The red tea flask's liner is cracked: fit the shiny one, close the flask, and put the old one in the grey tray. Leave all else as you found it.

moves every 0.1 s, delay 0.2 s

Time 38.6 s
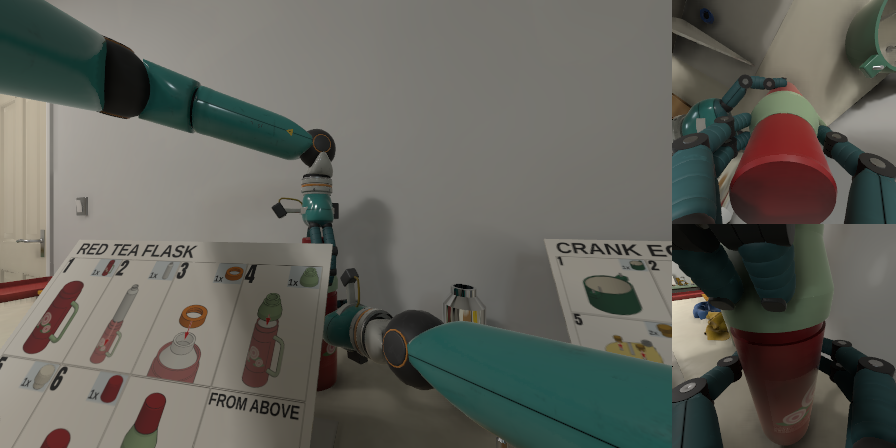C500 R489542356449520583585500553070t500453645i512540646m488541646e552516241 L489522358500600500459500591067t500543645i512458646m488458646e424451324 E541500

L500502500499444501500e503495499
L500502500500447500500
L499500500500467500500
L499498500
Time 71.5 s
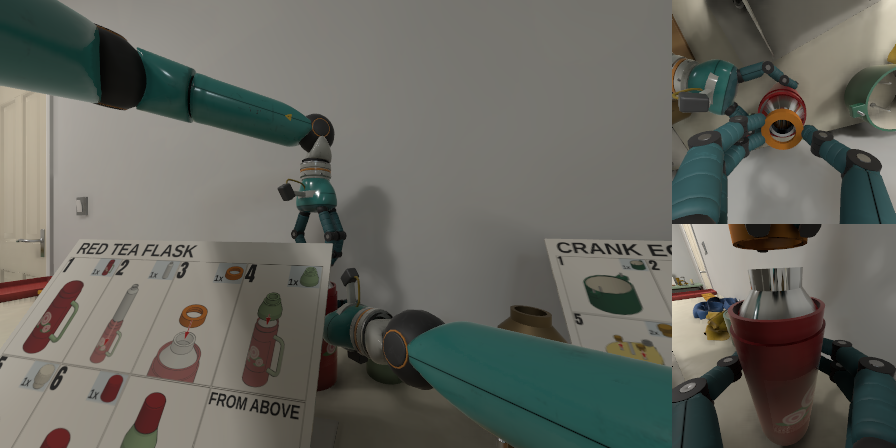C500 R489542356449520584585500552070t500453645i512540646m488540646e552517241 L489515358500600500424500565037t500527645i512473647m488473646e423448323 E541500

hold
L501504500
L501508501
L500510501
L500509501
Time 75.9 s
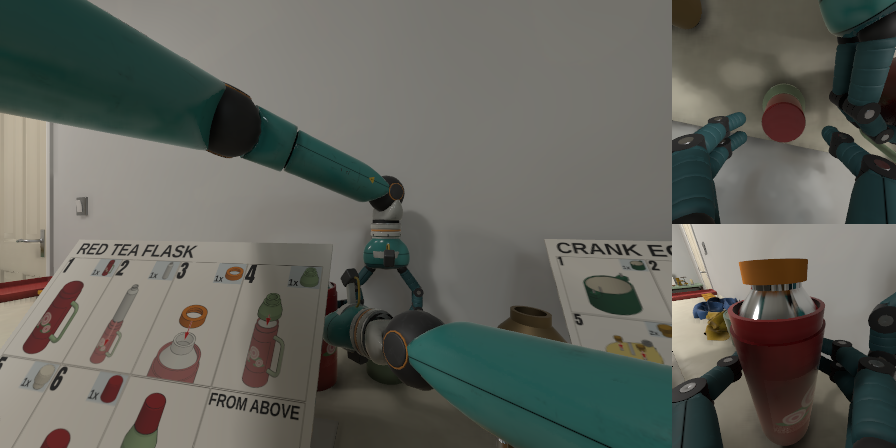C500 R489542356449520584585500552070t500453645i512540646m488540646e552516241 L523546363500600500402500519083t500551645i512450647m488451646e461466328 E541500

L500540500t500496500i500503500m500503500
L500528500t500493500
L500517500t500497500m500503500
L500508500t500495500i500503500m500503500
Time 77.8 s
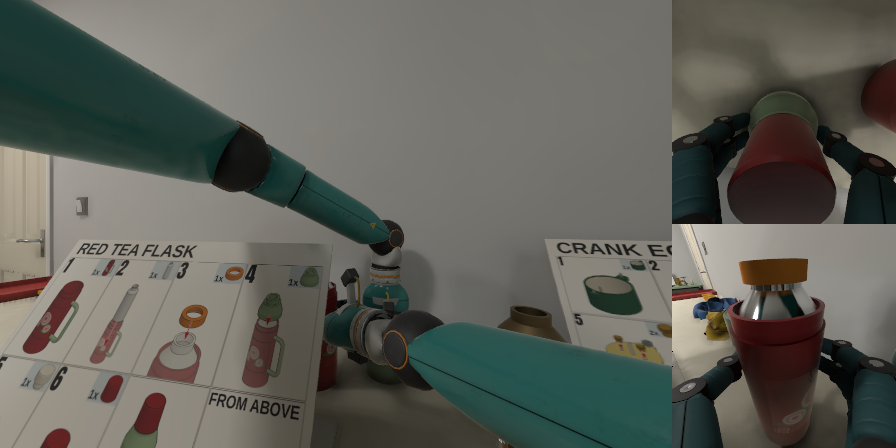C500 R489542356449519584585500552070t500453645i512540646m488540646e552516241 L523564363500600500402500519068t500543645i512457647m488457646e464476328 E541500

L500448501
L500446501
L498447500
L496447500
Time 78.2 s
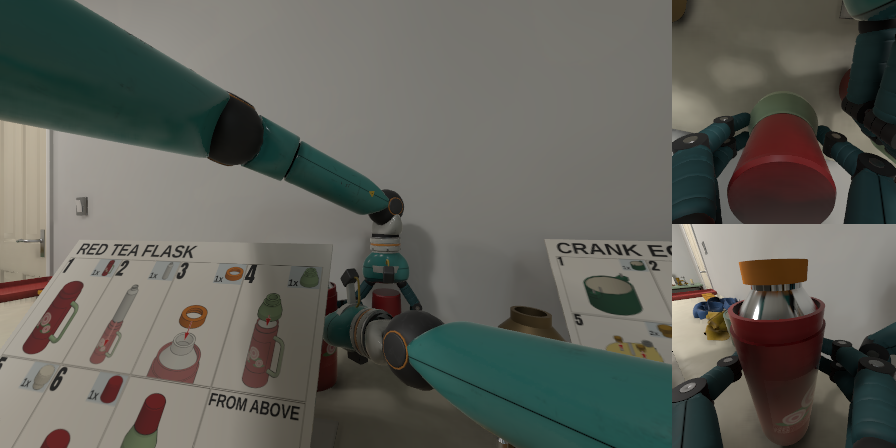C500 R489542356449520584585500552070t500453645i512540646m488540646e552516241 L523543363500600501402500519068t500543645i512457647m488457646e461462327 E541500

L489448499499498501500
L480452498499497501500
L469458496500495500500
L460467494500494500500
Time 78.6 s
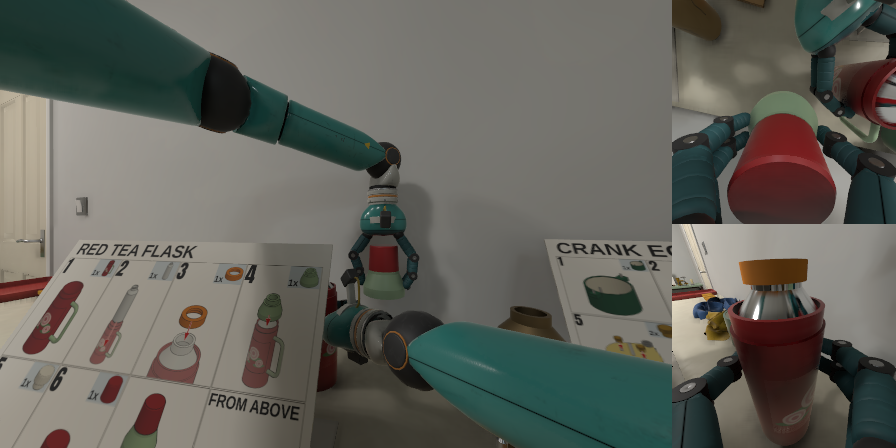C500 R489542356449519584585500552070t500453645i512540646m488540646e552516241 L520521362500600500401500517068t500543645i512457647m488457646e454451325 E541500

L453479494500493500500
L451489494500493501500
L457497494499494501500
L467503495499495500500
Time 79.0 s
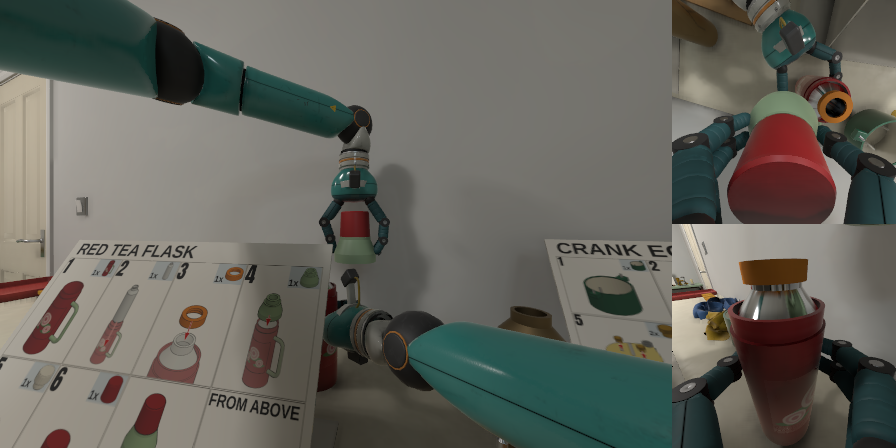C500 R489542356449519584585500552070t500453645i512540646m488540646e552516241 L502508360501600500400500508068t500543645i512457647m488457646e434445324 E541500

L481508497
L492511499
L497509500500499501500
hold
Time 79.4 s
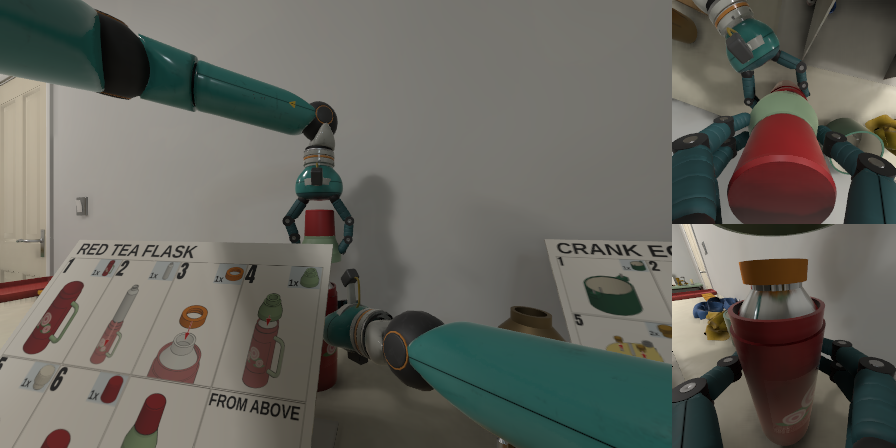C500 R489542356449520584585500552070t500453645i512540646m488540646e552516241 L490510358501600500400501502068t500543645i512457647m488457646e424446322 E541500

hold
hold
hold
L500505500
L500510500499501500500
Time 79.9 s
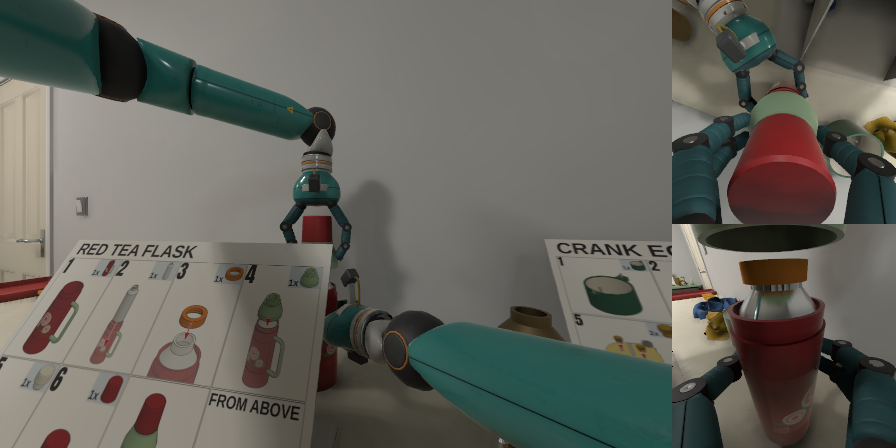C500 R489542356449520584585500552070t500453645i512540646m488540646e552516241 L489512358500600500400500501068t500543645i512457647m488457646e424446322 E541500

L500517500
L500520500e501502501
L500517500
L501510500
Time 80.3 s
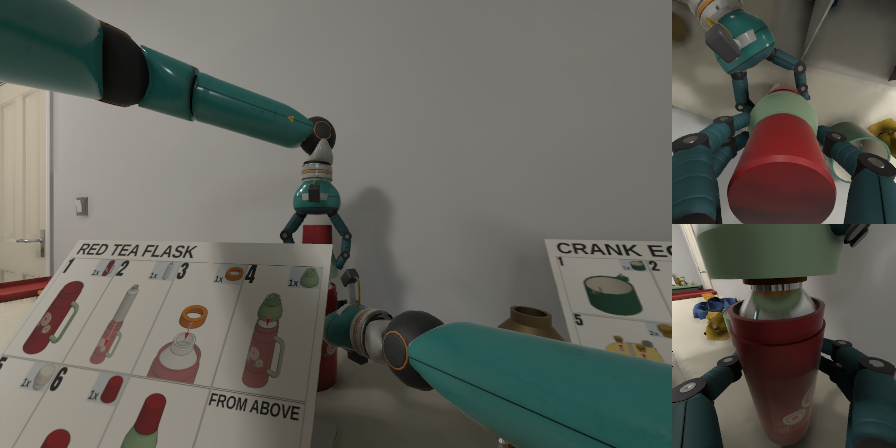C500 R489542356449520584585500552070t500453645i512540646m488540646e552516241 L489518358500600499400500502068t500543645i512457647m488457646e425447323 E541500

L500507501
L500506501500501499500
L500505501500507499500
L499505501500516500500
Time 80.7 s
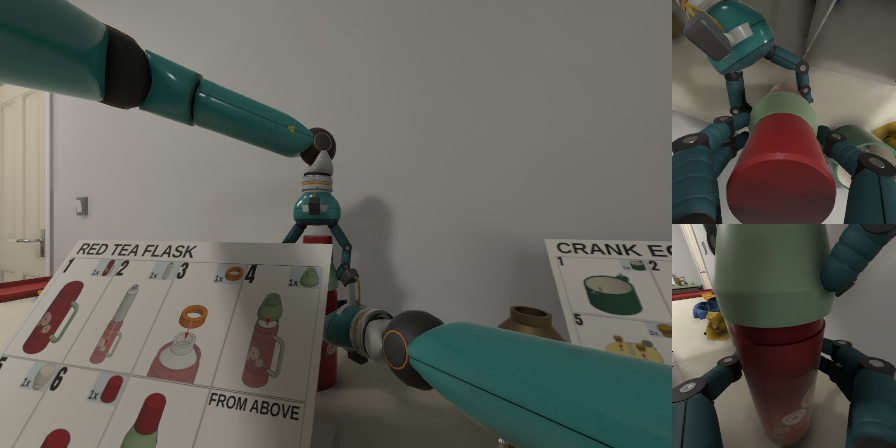C500 R489542356449520584585500552070t500453645i512540646m488540646e552516241 L490521358500600500400500503068t500543645i512457647m488457646e425448323 E541500

L500505501500525500500
L500505501500533499500
L500503500500543499500
L500502500500547499500
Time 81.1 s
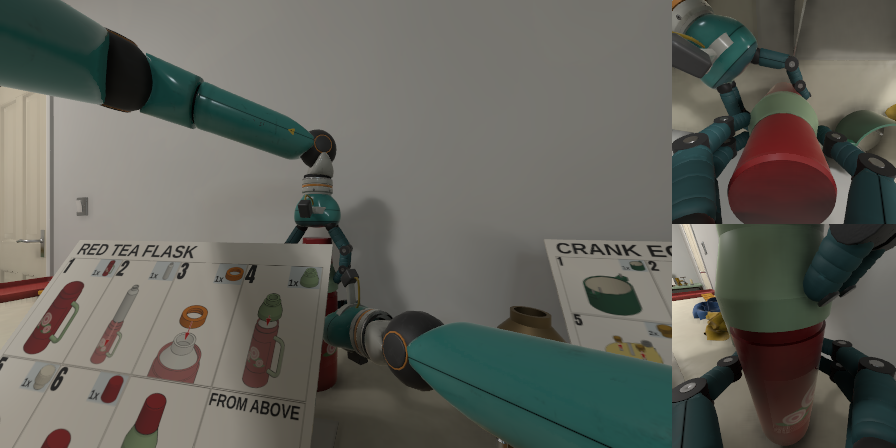C500 R489542356449519584585500552070t500453645i512540646m488540646e552516241 L489522358500600500407500536068t500543645i512457647m488457646e425449324 E541500

L500502500500532500500
L500502500500512500500
hold
hold
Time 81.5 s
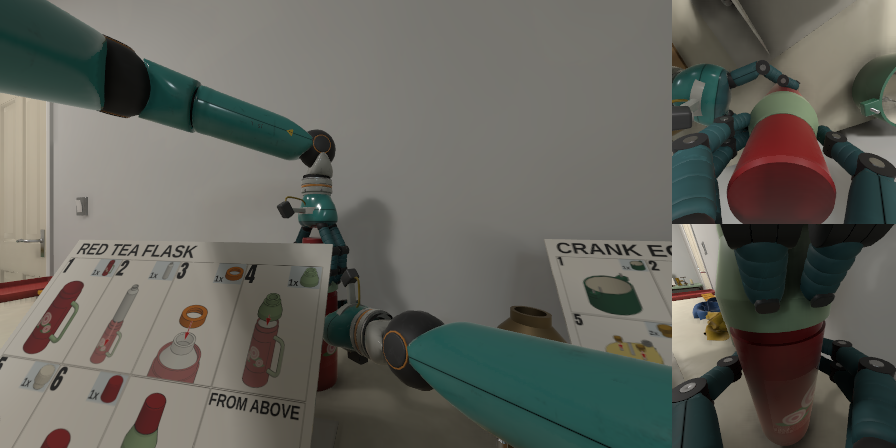C500 R489542356449519584585500552070t500453645i512540646m488540646e552516241 L489522358500600500431500573068t500543645i512457647m488457646e424451324 E541500

L500502499499510500500
L500502499500522500500e500499500
Re500500500 L500502499500536500500
L499502499500548499500
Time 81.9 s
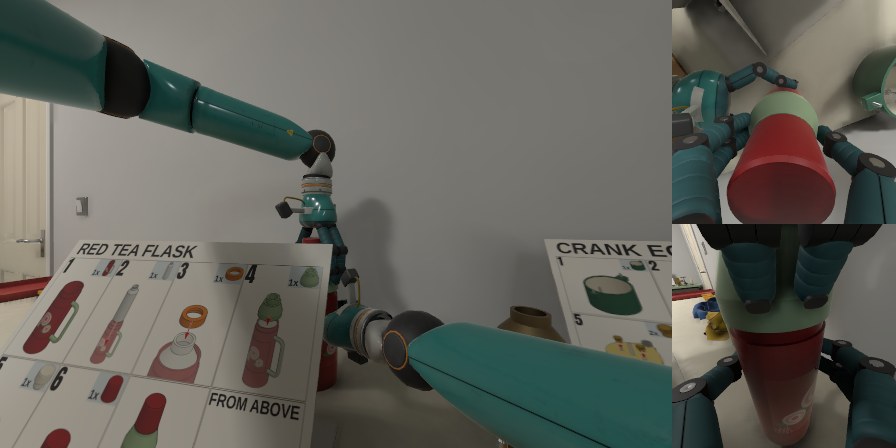C500 R489542356449519584585500552070t500453645i512540646m488540646e552517241 L490522358500600500443500582068t500543645i512457647m488457646e424450324 E541500

L499502500499554499500
L499502500500555500500
L499502499500555500500
L499503500500554500500e499501500
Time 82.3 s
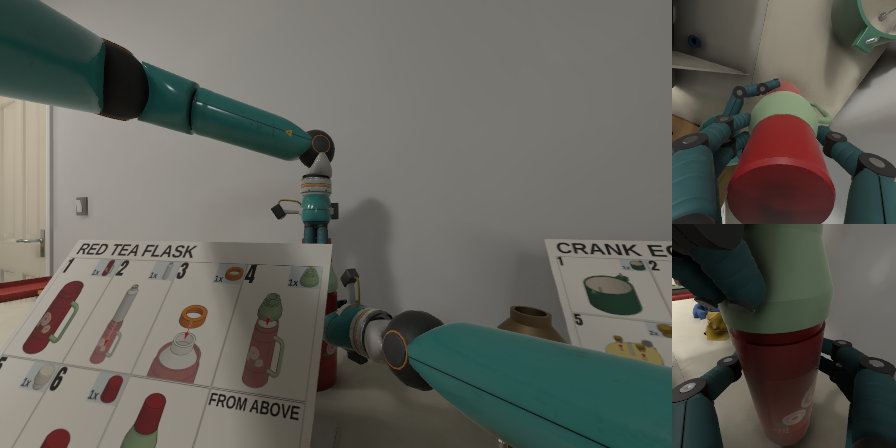C500 R489542356449519584585500552070t500453645i512540646m488540646e552516241 L489522358501600500504500600068t500543645i512457647m488457646e423451324 E541500

L499503500500554500500
L499502500500555500500
L498502500500556500500
L498503501500555499500
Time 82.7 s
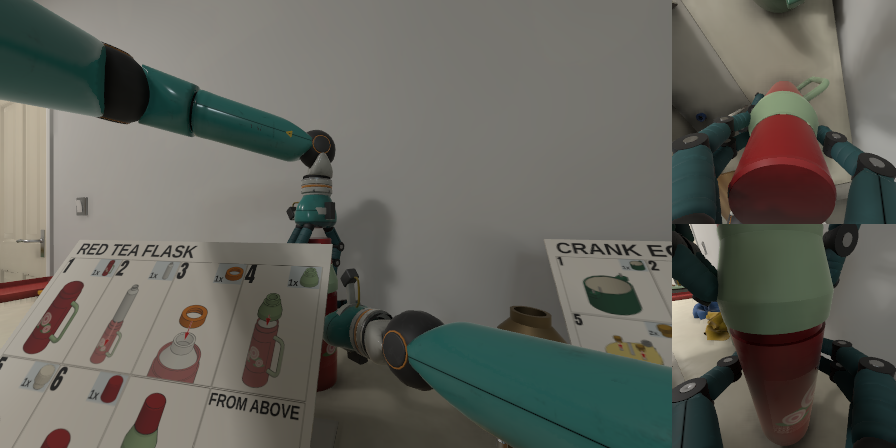C500 R489542356449519584585500552070t500453645i512540646m488540646e551516241 L490522358500600500581500559068t500543645i512457647m488458646e423453325 E541500

L499503501500554499500
L499502501500554500500e501502501
L499502501500555500500
L499503501500555499500
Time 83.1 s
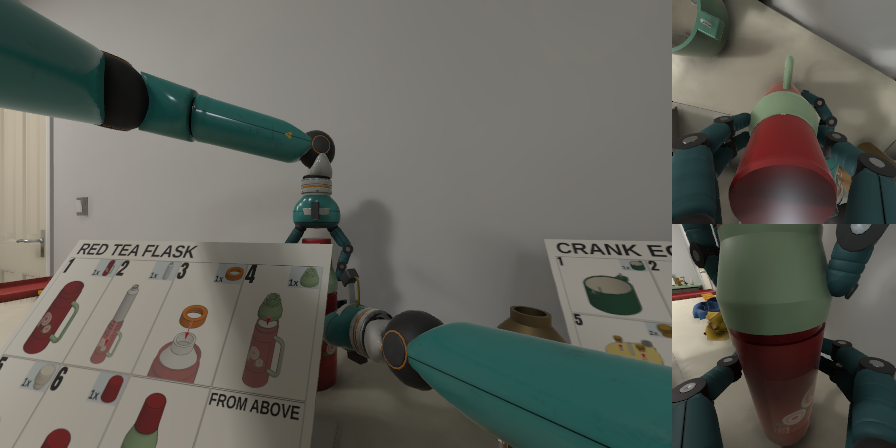C500 R489542356449519584585500552070t500453645i512540646m488540646e551516241 L490522358500600500600500492068t500543645i512457646m488457646e423455325 E541500

L499503501500554499500
L499502501500554499500e499502500
L499502501500555499500
L500503502499555499500
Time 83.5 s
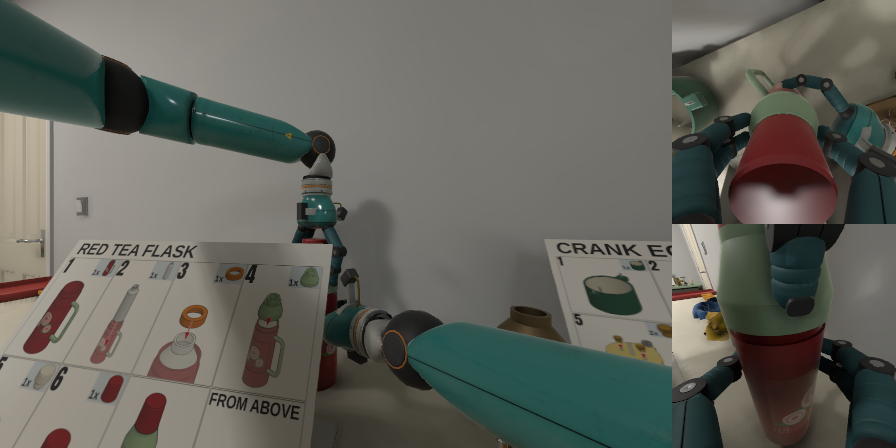C500 R489542356449519584585500552070t500453645i512540646m488540646e551516241 L489523358500600500563500423068t500543645i512457646m488458646e423456326 E541500

R500502500500500500500 L500503501499555500500
L500502501500554500500e500502501
L500503501500554500500
L500503501499551500500t500477496i500518498m500519498
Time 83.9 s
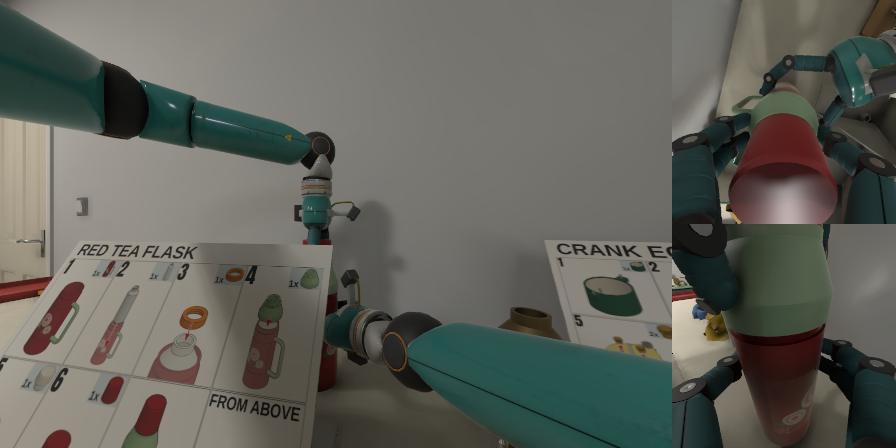C500 R489542356449519584585500552070t500453645i512540646m488540646e551516241 L489523358500600500477500403068t500543645i512458646m488458646e422457326 E541500

L500503501499533500500t500492500i500506500m500506500
Lt500501500i500499500m500499500
Lt500502500i500498500m500498500
Lt500502500i500497500m500497500
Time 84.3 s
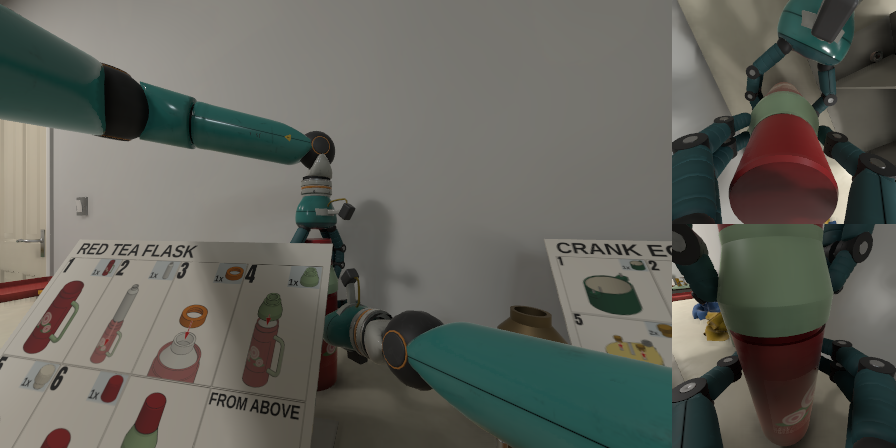C500 R489542356449519584585500552070t500453645i512540646m488540646e551516241 L489523358500600500435500424069t500544645i512457647m488457647e422458326 E541500

hold
L500501500500496500500t500504500i500496500m500495500
L500500500500477500500t500504500i500495500
L500500501500456500500i500497500m500497500e501495499
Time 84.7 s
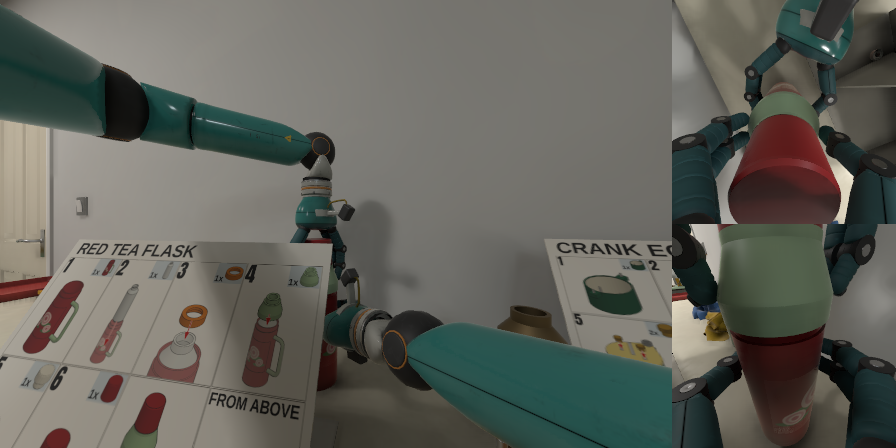C500 R489542356449519584585500552070t500453645i512540646m488540646e551516241 L489523358500600500435500424075t500547645i512454646m488454646e422458326 E541500

L500500501500447501500t500501500i500499500m500499500
L500500501500445501500
L500501500500444500500
L500501500500444500500
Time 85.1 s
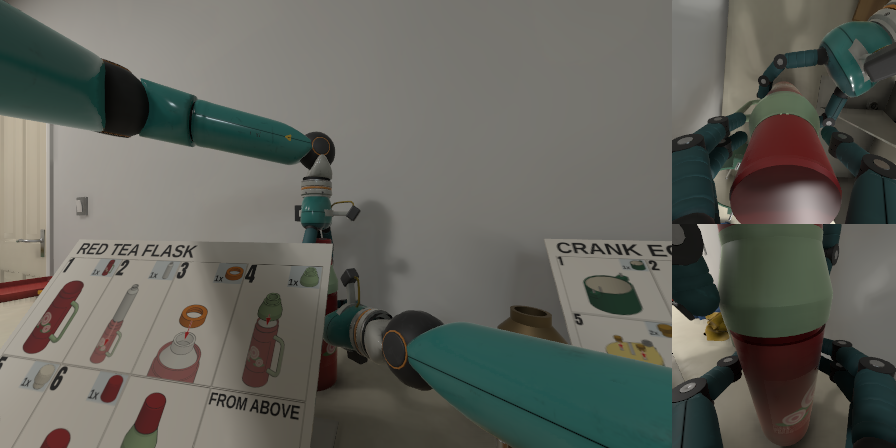C500 R489542356449519584585500552070t500453645i512540646m488540646e551516241 L489523358500600500492500400082t500550645i512451647m488451646e422457326 E541500

L500500500499444500500e501495499
Re501499500 L500500500499443501500
L500500500500444501500
L500501500500444501500
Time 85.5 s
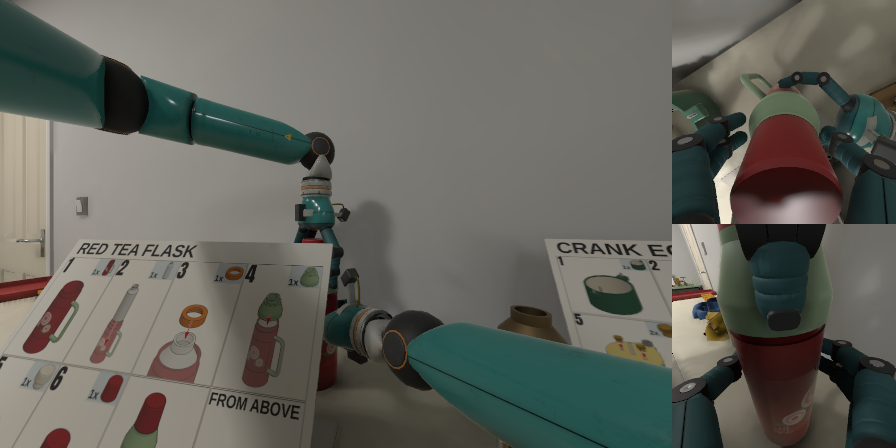C500 R489542356449519584585500552070t500453645i512540646m488540646e552516241 L489523358500600499576499435082t500550645i512451647m488451646e423455325 E541500

L500501500500445500500
L500500500500444500500
L500500500500445501500e502495499
L500500500500444501500
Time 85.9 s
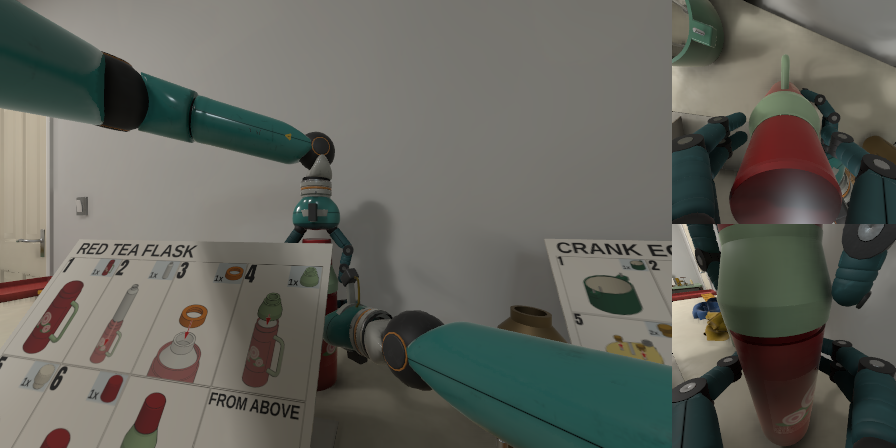C500 R489542356449519584585500552070t500453645i512540646m488540646e552516241 L489523358500600500599500512082t500550645i512451647m488451646e422455325 E541500

L500500500500444500500
L500501500499444500500
L500501501499444501500e503495499
L501501501500444501500
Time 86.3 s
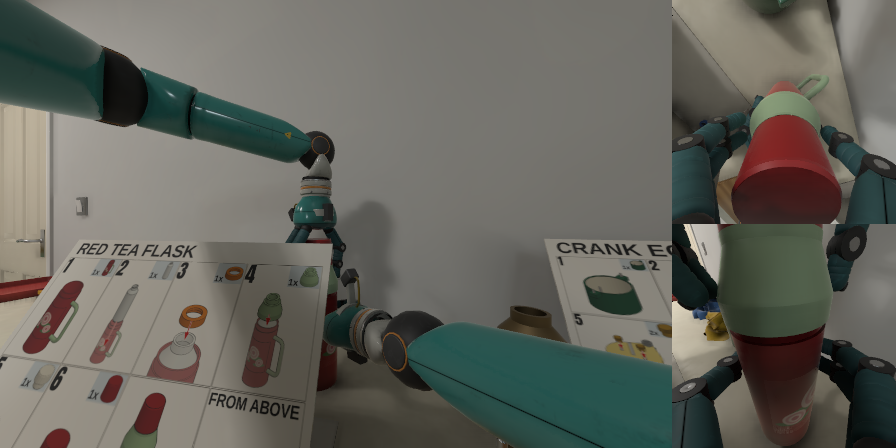C500 R489542356449519584585500552070t500453645i512540646m488540646e552516241 L489523357500600500566500575082t500550645i512451647m488451646e423453325 E541500

L501500500500444501500
L500501500500444501500
L500500500500445500500
L500500500500445500500e501494498
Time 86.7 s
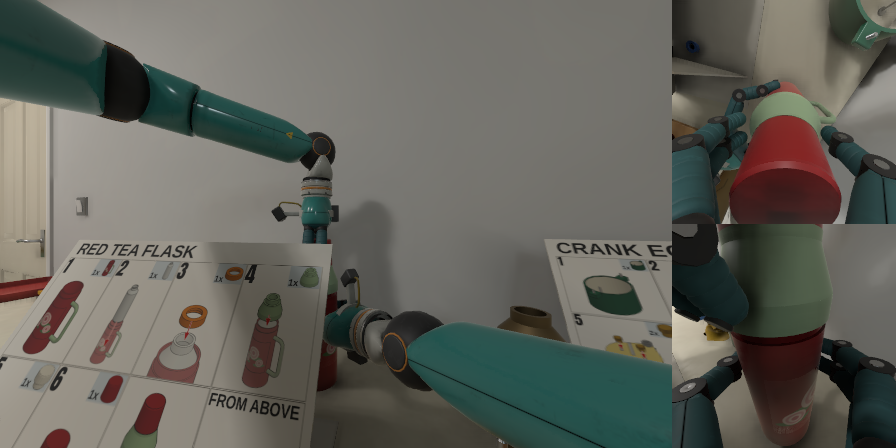C500 R489542356449519584585500552070t500453645i512540646m488540646e552516241 L489523358500600500478500597082t500550645i512451647m488451646e424452325 E541500

L500500501499444501500
L500500501499444501500t500497500i500503500m500503500
L500501501500444501500t500495500i500504500m500504500
L500500500500448500500t500498500i500503500m500503500
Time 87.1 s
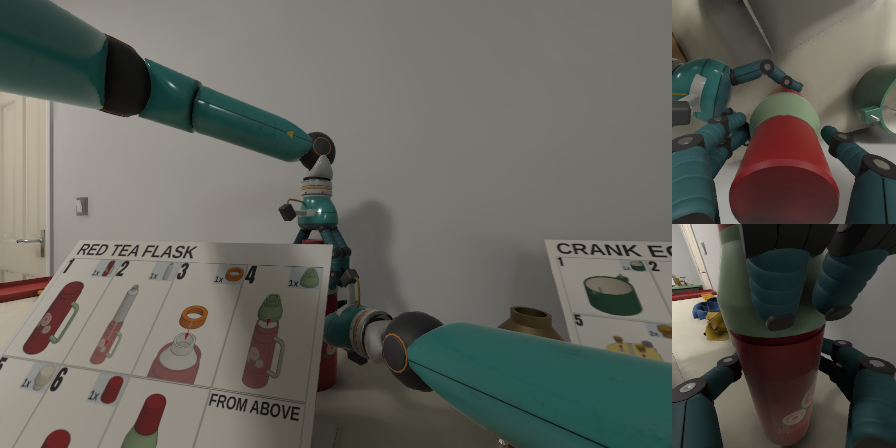C500 R489542356449519584585500552070t500453645i512540646m488540646e552515241 L489523358500600499413500549081t500550645i512451647m488451646e425450324 E541500

L500500500500467500500t500495500i500504500m500504500
Lt500490500i500507500m500507500
Lt500493500i500505500m500505500
L500500500500500500500t500492500i500506500m500506500
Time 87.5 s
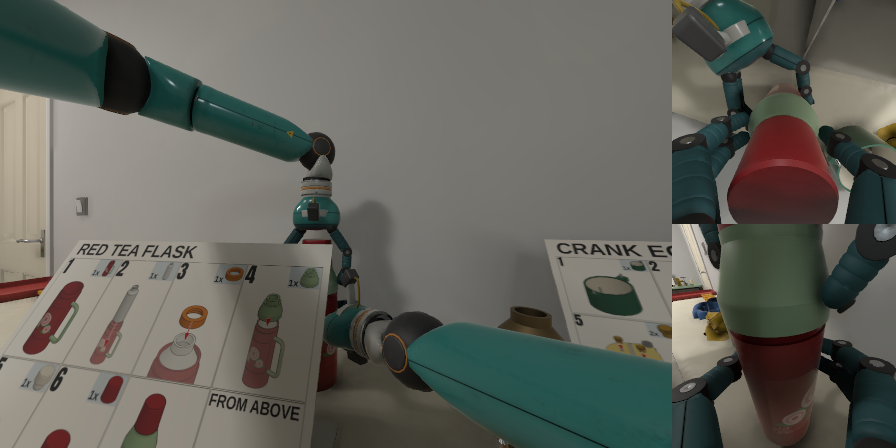C500 R489542356449519584585500552070t500453645i512540646m488540646e552515241 L489523358500600500400500502073t500546645i512455646m488455646e425450324 E541500

Lt500482498i500513499m500513499
Lt500472495i500521498m500521498
Lt500472494i500521497m500522497
L501501500500504500500t500469493i500525496m500525496
L501501500500523500500m500525496e501499500
L501501500500544499500
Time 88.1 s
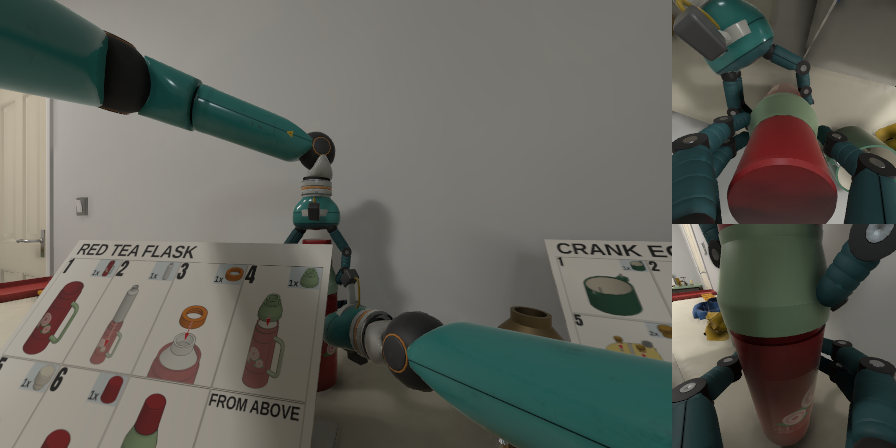C500 R489542356449519584585500552070t500453645i512540646m488540646e552515241 L489523358500600500400500502069t500543645i512457647m488457647e425450324 E541500

L501501500500554499500
R500502500 L500501500500556499500
L500501500500556499500e499503501
L501501499500557500500
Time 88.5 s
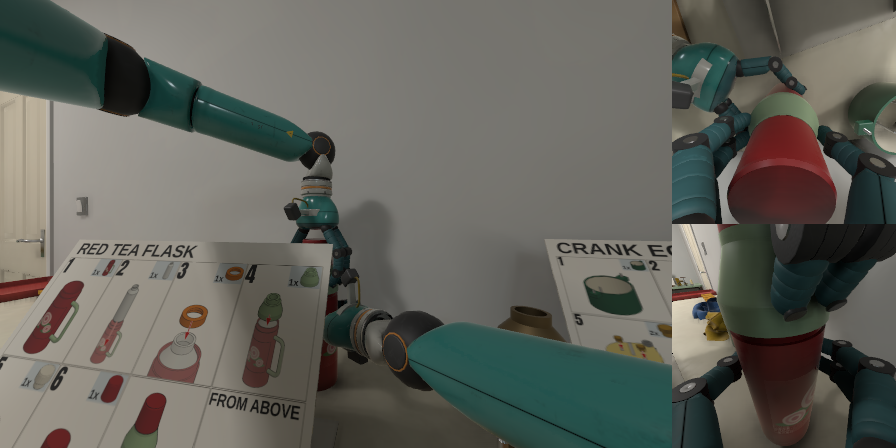C500 R489542356449519584585500552070t500453645i512540646m488540646e552516241 L489523358500600500427500569069t500543645i512457647m488457647e424451324 E541500

L501501499500556500500
L500501499499556499500
L500501500499556499500e498502500
L500501499500556499500
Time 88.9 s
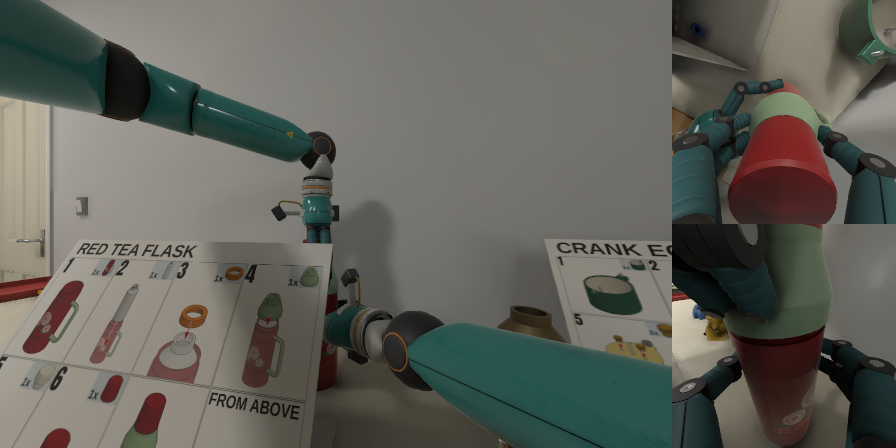C500 R489542356449519584585500552070t500453645i512540646m488540646e552516241 L489523358500600500492500600069t500544645i512458647m488457647e424452325 E541500

L500501499500556500500
L500501499500556500500
L500501500499556500500
L499501500499556500500e499502500
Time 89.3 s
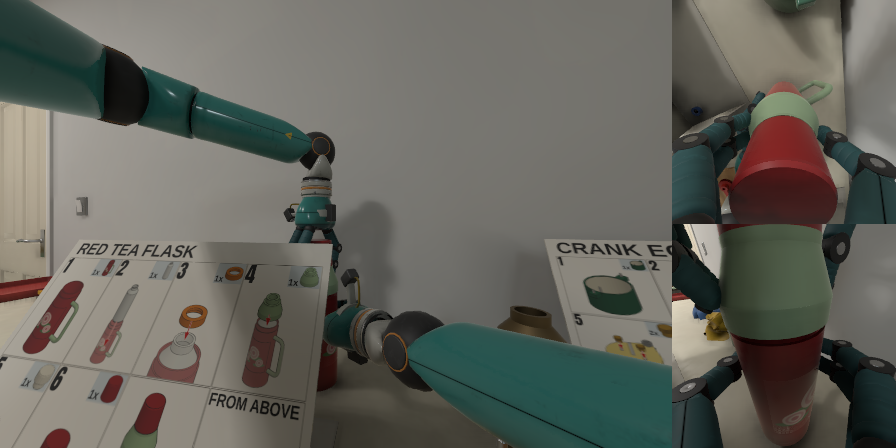C500 R489542356449519584585500552070t500453645i512539646m488540646e552516241 L489523358500600500576500565069t500544645i512458647m488457647e423454325 E541500

L499501500500555499500
L499501499500556499500
L499501500500556500500
L500501500500557500500e500502501
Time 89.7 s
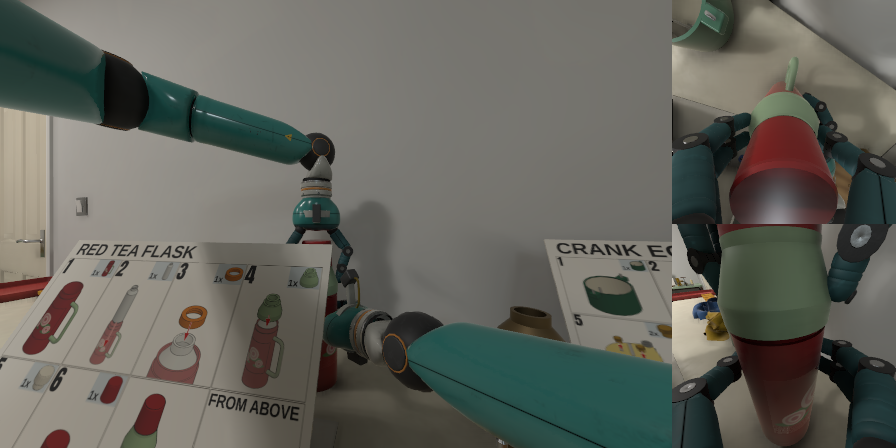C500 R489542356449519584585500552070t500453645i512539646m488540646e552516241 L489524358500600500599500489069t500544645i512458647m488457647e423455325 E541500

L499501500500556500500
L499501500500556499500
L499501501499556499500
L499501501499556500500e500502500
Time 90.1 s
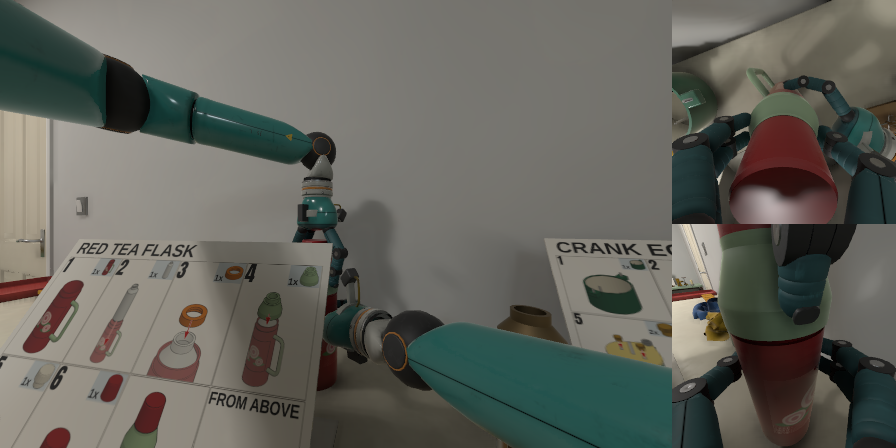C500 R489542356449519584585500552070t500453645i512539646m488540646e552517241 L490523358500600500558500418069t500543645i512457647m488457647e422456326 E541500

L500501500500556500500
L500501500500556499500
L499501501499556499500
L499501501499552500500e500501500
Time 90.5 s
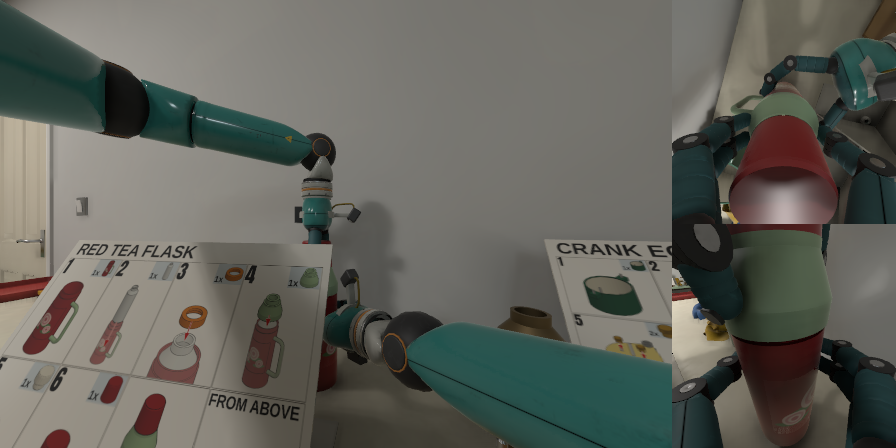C500 R489542356449519584585500552070t500453645i512540646m488540646e551516241 L490524358500600500479500402069t500544645i512458647m488457647e422458326 E541500

Re500503499 L500501501500533500500
hold
hold
hold
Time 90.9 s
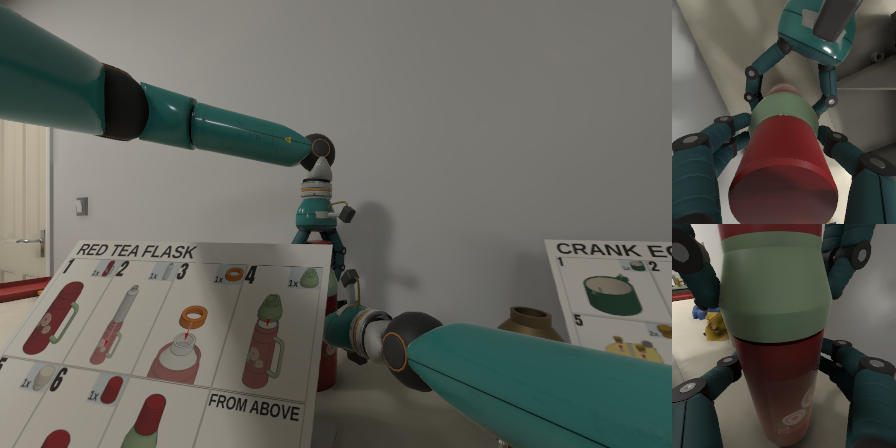C500 R489542356449519584585500552070t500453645i512540646m488540646e551516241 L489524358500600500434500425069t500544645i512458647m488457647e422458326 E541500

Lt500476496i500518498m500518498
Lt500492500i500506500m500506500
Lt500501500i500499500m500499500
Lt500502500i500498500m500498500
Lt500502500i500497500m500497500
hold
L500501500500497500500t500504500i500496500m500496500
L500501500500477500500m500497500
L500500500500456501500
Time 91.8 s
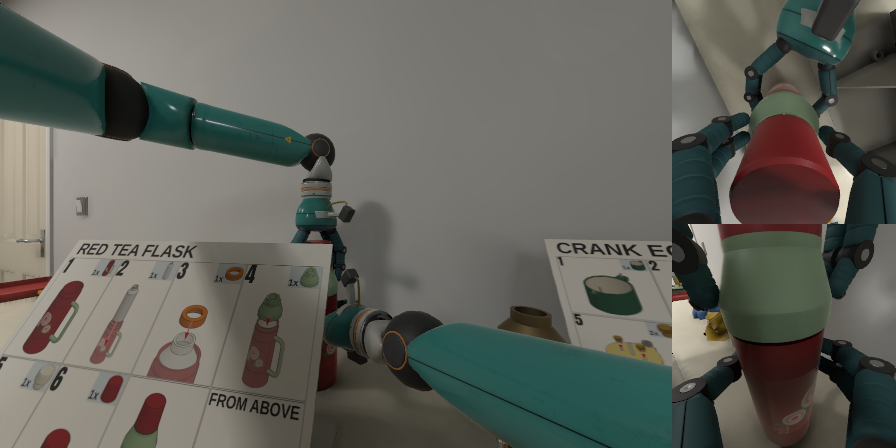C500 R489542356449519584585500552070t500453645i512540646m488540646e551516241 L489524358500600500435500424075t500547646i512454647m488454647e422458326 E541500

L500500501500447501500t500501500
L500500501500445500500e501495499
L500500500500444500500t500499500
L500500500500444500500
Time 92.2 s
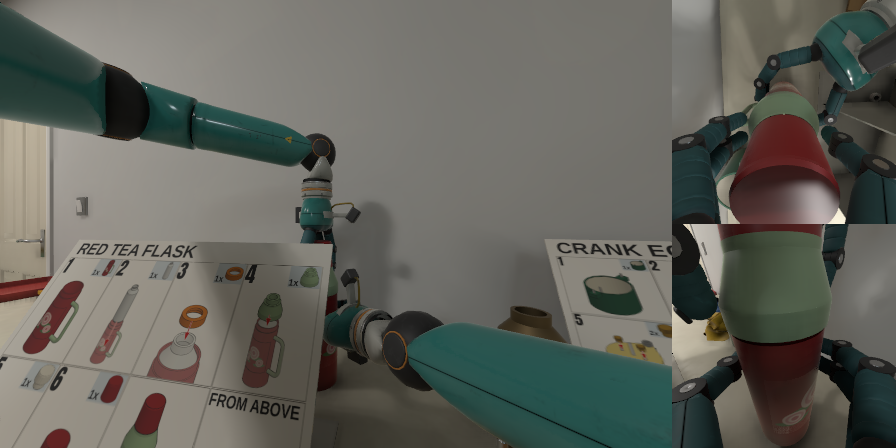C500 R489542356449519584585500552070t500453645i512540646m488540646e552516241 L489524358500600500482500402081t500550645i512452647m488452647e422458326 E541500

L500501500499444500500
L500501500499444500500
L500500500500444501500e502495499
L500500500500444501500
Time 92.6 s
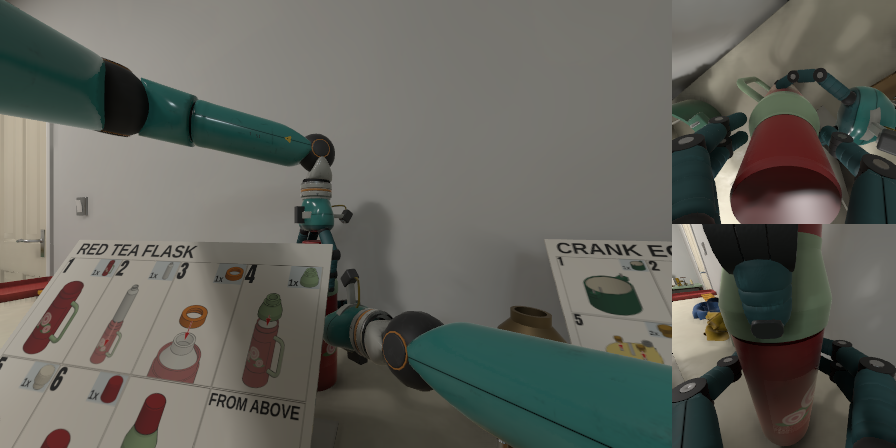C500 R489542356449519584585500552070t500453645i512540646m488540646e552516241 L489524358500600499569499428081t500550645i512452647m488452647e422457326 E541500

L500500500500445501500
L500501500500444501500
L500500500500444500500e501495499
L500500500500445500500
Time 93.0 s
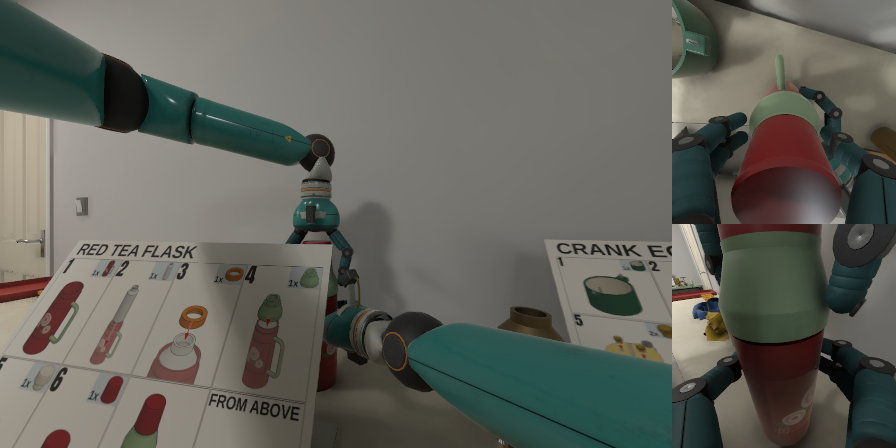C500 R489542356449519584585500552070t500453645i512540646m488540646e552516241 L489524358500600500600500502080t500550645i512452647m488452647e423455325 E541500

L500500500500444501500
L500501500499444501500
L501500501500445500500
L501500501500445500500e502494499
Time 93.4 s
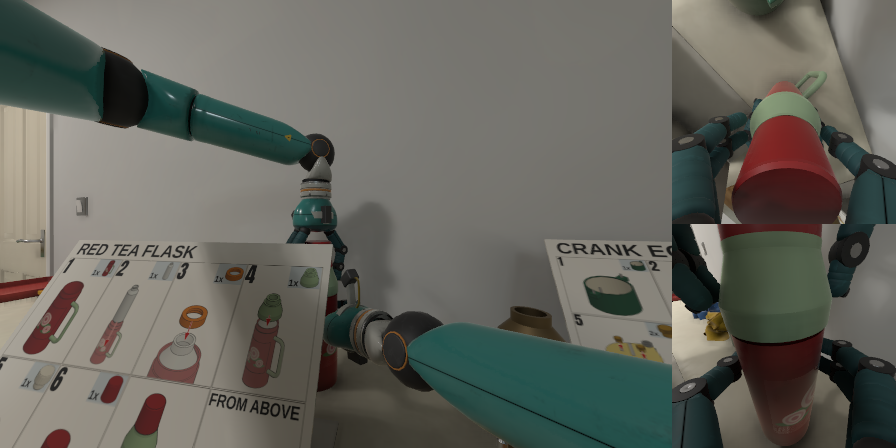C500 R489542356449519584585500552070t500453645i512540646m488540646e552516241 L489524357500600500573500569080t500550645i512452647m488452647e423454325 E541500

Re500502499 L500500500500444501500
L500501500499444501500
L500500500500444500500
L500501500500444501500
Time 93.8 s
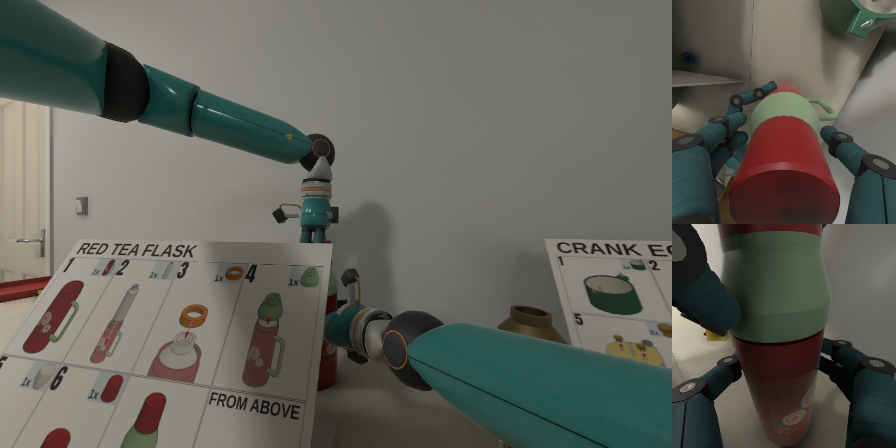C500 R489542356449519584585500552070t500453645i512540646m488540646e551516241 L489524358500600500488500599080t500550645i512452647m488452647e424451324 E541500

L500500500500444501500
L500500501499445500500
L500500501500444500500t500495500i500504500m500504500e502493498
L500500501500447501500t500498500i500502500m500502500
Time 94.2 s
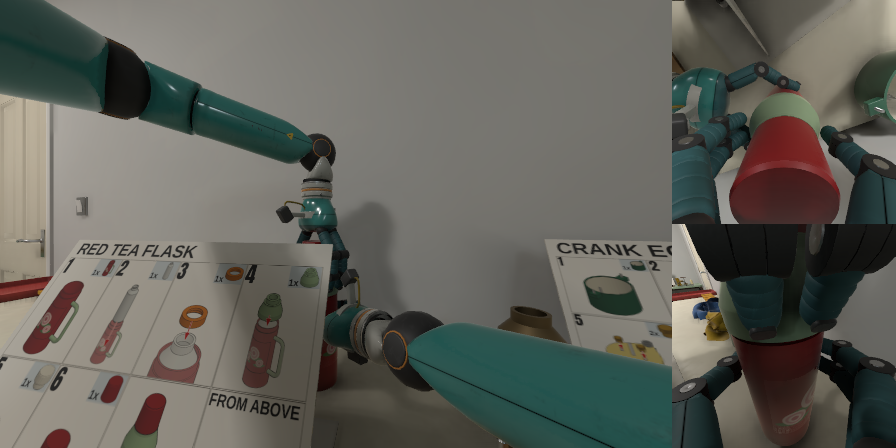C500 R489542356449519584585500552070t500453645i512540646m488540646e552516241 L489524357500600500425500566080t500550645i512452647m488452647e424451324 E541500

L501500500500468501500t500494500i500505500m500505500
L500501500500489500500t500501500i500501500m500501500
Ri500476495 Lt500497500i500503500m500503500
Lt500492500i500506500m500506500
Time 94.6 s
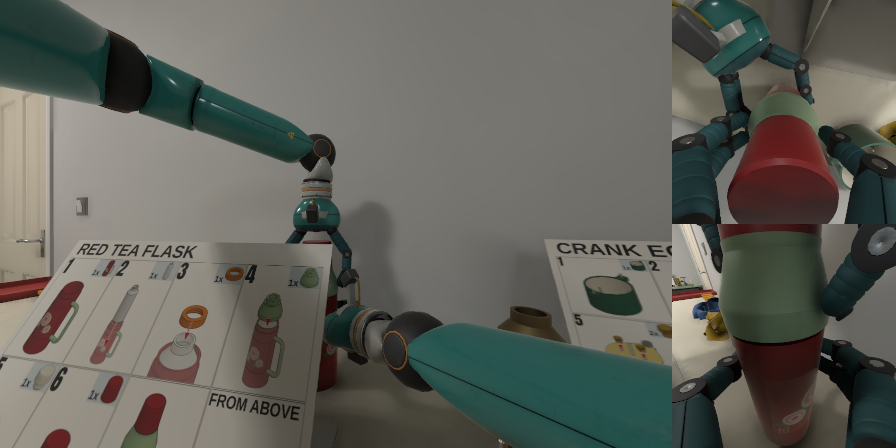C500 R489542356449519584585500552070t500453645i512540646m488540646e552516241 L489524358500600500400500502075t500547645i512454647m488454647e425449324 E541500

Lt500482498i500514499m500514499
Lt500472495i500522497m500521497
Lt500472495i500522497m500522497
L500501500499503500500t500469493i500525496m500525496
L500501500500522500500i500525496m500525496
L500501500500542499500
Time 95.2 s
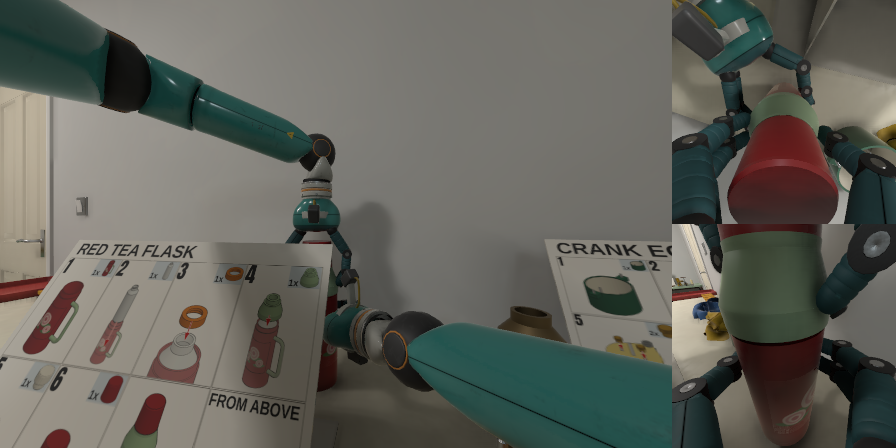C500 R489542356449519584585500552070t500453645i512540646m488540646e552516241 L489524358500600500400500502070t500544645i512457646m488457646e425449324 E541500

L500501500500552499500
L501501500500554500500
L501501500500554500500e500502501
Re500501500 L500501499500553499500
